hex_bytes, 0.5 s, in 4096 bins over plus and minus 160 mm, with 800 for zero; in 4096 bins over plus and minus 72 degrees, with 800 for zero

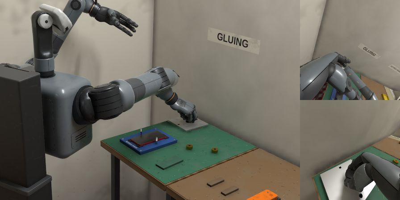R 203 835 1928, 18 89 42, 92 0 -39, 15, tips 17 30 123, 25 61 124, 6 61 124, -13 40 66. L -91 389 1864, 68 39 -63, -56 -29 -78, 96, tips 17 13 122, 29 -106 123, 6 -107 125, -18 -107 121. Camera 866, 1 36 93, 100 -3 0

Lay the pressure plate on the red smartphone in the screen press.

8D37D95568277F97B3FFF80E87B7BD8007BA7DE8007B07DD7FF8017C67FE7FF7FB800800800000800800800800800800800800800800800800
